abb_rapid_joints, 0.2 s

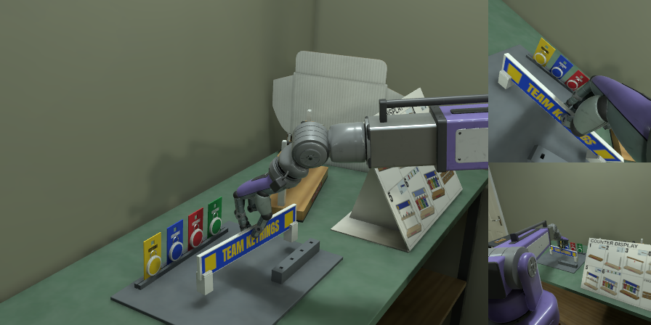R joints -26 83 95 -20 -51 35, 677 263 105, 0 0 -100, 100 -1 0, 4, tips 16 39 121, 23 59 122, 6 56 123, -8 29 64, -17 31 56. Torso joints 694. Base. Camera 79 1247 697, 50 -79 -36, -84 -54 2
MoveAbsJ [-25.7,83.2,94.9,-19.9,-50.8,34.6], vmax, fine, tool0;
g_MoveTo 3.9;
Set_thumb [15.8,38.8,121.3];
Set_index [23.1,59.0,122.1];
Set_middle [6.2,56.5,122.6];
Set_ring [-7.8,28.6,63.9];
Set_little [-17.1,31.3,56.2];
Set_torso [693.6];
Set_base [0.0,0.0,0.0];

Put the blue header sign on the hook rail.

MoveAbsJ [-25.3,84.2,93.1,-19.1,-51.5,33.1], vmax, fine, tool0;
g_MoveTo 0.0;
Set_thumb [16.4,48.8,117.3];
Set_index [22.7,55.7,121.3];
Set_middle [5.7,49.6,119.6];
Set_ring [-7.9,28.6,62.3];
Set_little [-16.7,31.4,56.8];
Set_base [0.1,0.0,0.0];
